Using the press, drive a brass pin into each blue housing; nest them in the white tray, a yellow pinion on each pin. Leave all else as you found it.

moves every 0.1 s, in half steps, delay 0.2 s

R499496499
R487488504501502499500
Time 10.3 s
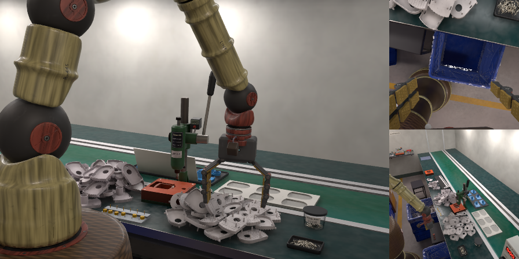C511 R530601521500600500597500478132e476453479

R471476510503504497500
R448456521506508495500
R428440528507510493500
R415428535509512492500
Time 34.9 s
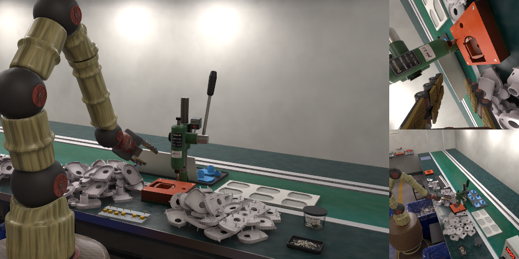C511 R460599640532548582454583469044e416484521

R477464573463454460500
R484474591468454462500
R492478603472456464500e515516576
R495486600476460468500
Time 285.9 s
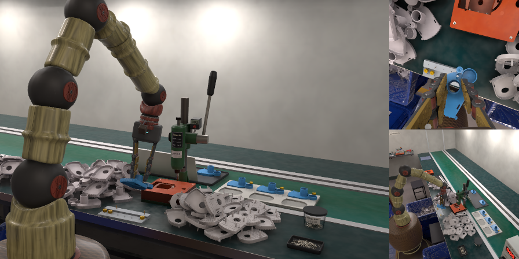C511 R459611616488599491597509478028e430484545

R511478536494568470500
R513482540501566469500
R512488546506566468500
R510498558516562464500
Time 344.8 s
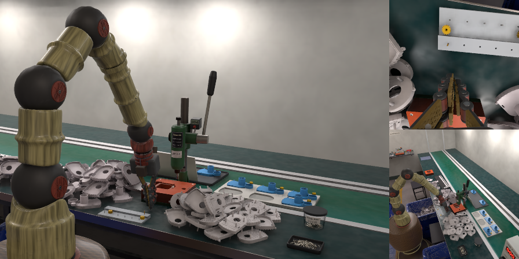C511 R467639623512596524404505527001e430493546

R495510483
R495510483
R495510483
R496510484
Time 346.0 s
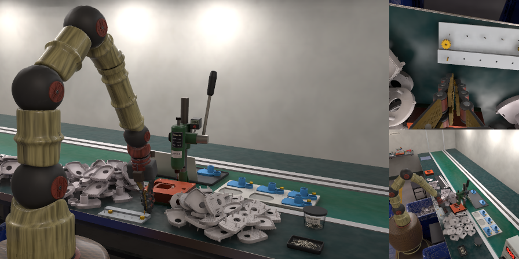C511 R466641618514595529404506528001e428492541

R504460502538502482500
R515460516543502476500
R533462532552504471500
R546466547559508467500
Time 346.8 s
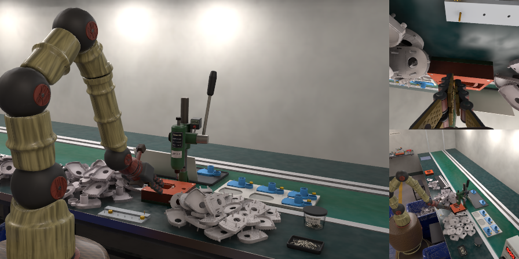C511 R476626630545547576411517542001e427498539

R539510562549502474500
R529514549539500480500
R520512536527500486500
R512508519516500494500
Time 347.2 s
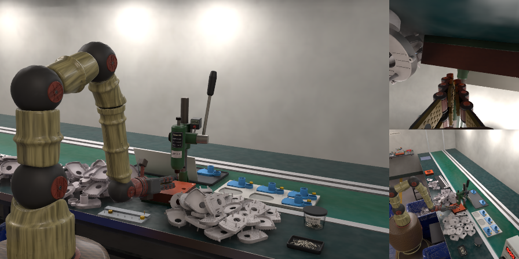C511 R485627642552510585415518550001e436520558

R505502509506500497500
hold
hold
hold
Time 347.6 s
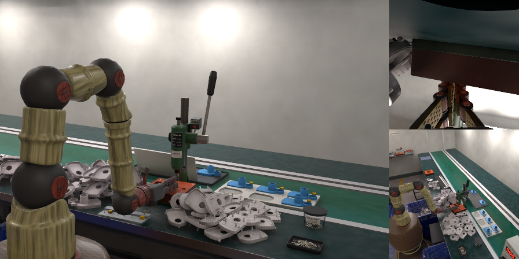C511 R486629645552502585416517551001e438526562

hold
hold
Re479522460
R500498497
Re482520465
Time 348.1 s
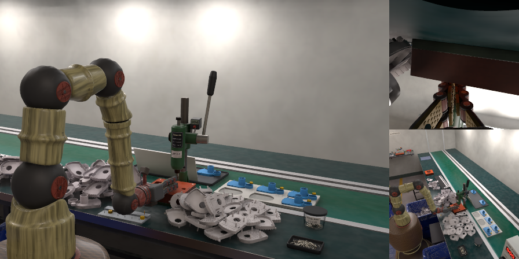C511 R486629645552503585416517551001e438527561

hold
Re488514478
hold
R501496499
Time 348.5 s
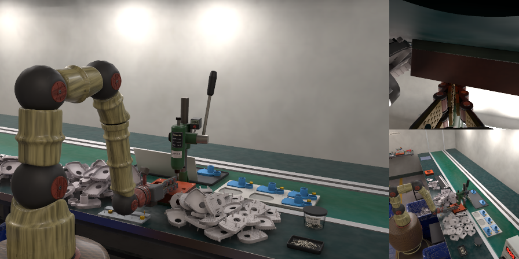C511 R486629645552502585416517551001e436528558

Re496508496
R501500501
R501502504
R502502509
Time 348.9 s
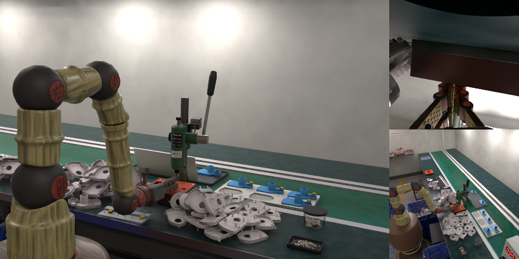C511 R486629646552503585416517551001e436528557

R507500510
R505498509
R504496504
R501494501
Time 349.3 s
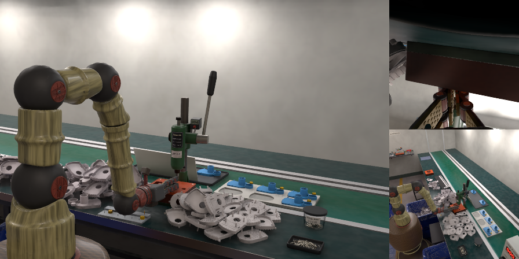C511 R487630648552503585416517551001e436529558

R501492499
R501490499
R501490499
R500492497
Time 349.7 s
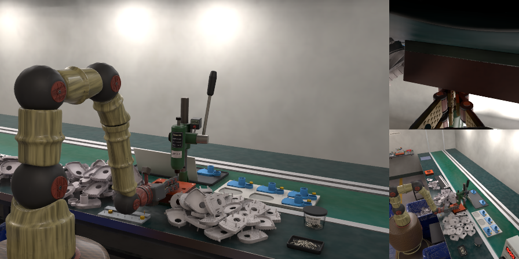C511 R487629648552503585416517551001e436529558

hold
R500494497
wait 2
R501496499503500500510
R501496499503500500508
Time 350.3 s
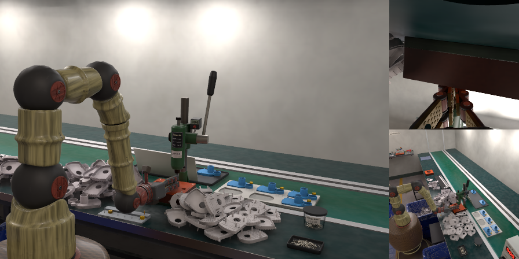C511 R487629648552503585416517551001e436528558

hold
hold
hold
hold
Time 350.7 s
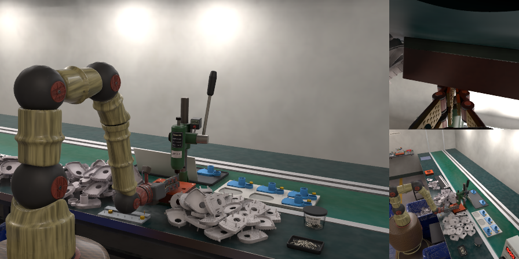C511 R487628648552502585416517551011e436529558

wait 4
R502496496
R500494494
hold
R500496497
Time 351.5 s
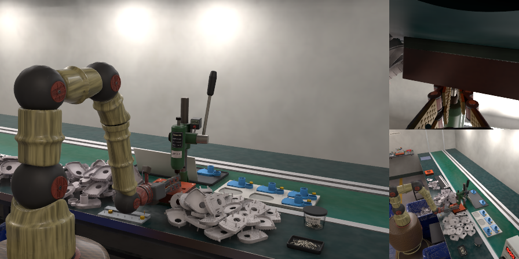C511 R487628648552502585416517551014e436529558

hold
hold
R489492483
R479482468496500496530
R470466459482498481500
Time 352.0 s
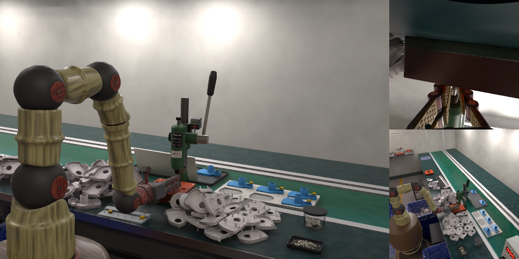C511 R487628648552502585416517551014e436528557

R470452465467494465500
R470446473457490453500
R471444478452488449500
R473442479453486446500
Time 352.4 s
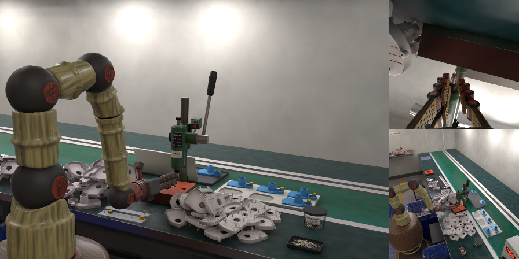C511 R481622641551507586419538545023e430517548

R474442478453484446500
R474444478454482447500
R474444481454480447500
R475448485457478447500
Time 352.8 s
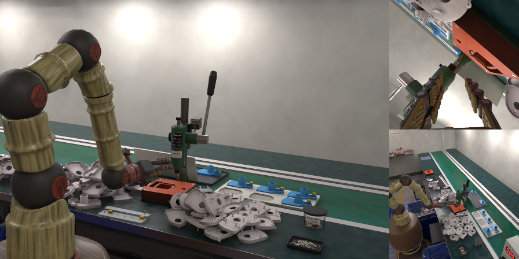C511 R476611637547518586438576518044e424503534

R478450491457476447500
R479454498457474447500
R480456505458472449500
R481460512458470449500
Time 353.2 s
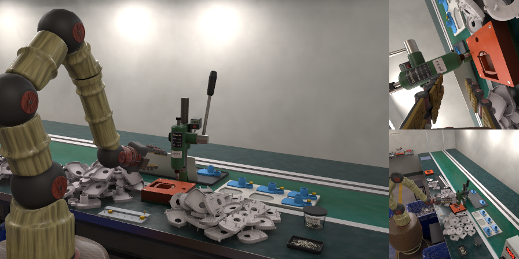C511 R470601634543529586470594483044e418493521

R484464518461468449500
R488468528462466448500
R489474535464464449500
R491476546464464449500
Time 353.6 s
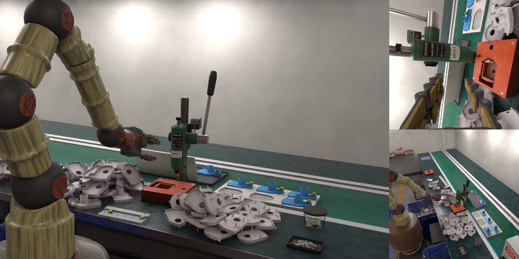C511 R466594638536540584516586452044e415489515

R492480553464462449500
R495484562465460451500
R499490569467460452500
R501494578468458451500
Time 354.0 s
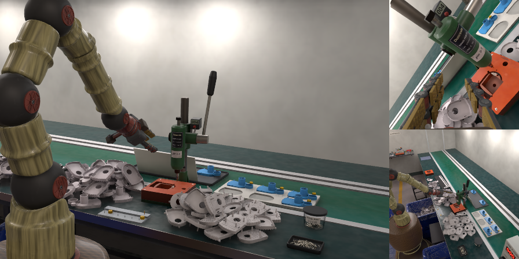C511 R465590648531549581552563442044e416487520

R499498585468456451500
R501498589469456452500
R502496591471456454500
R504498586472454452500
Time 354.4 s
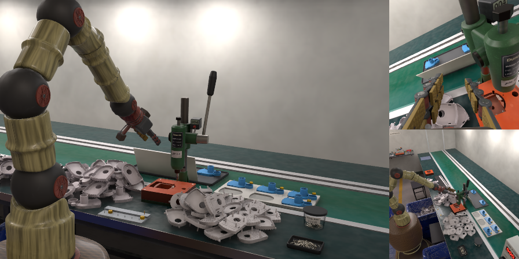C511 R465590667526559576586521455044e420488534

R505498585472452452500
R507502581474452454500
R511504580475454452500
R517508574476454451500
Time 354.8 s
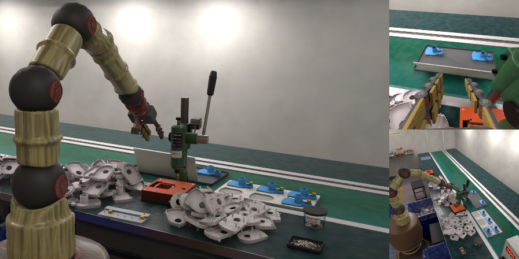C511 R466590683523566571597488481044e424492549

R521508570476454451500
R526510566476454451500
R529514563478454450500
R532516558478454450500
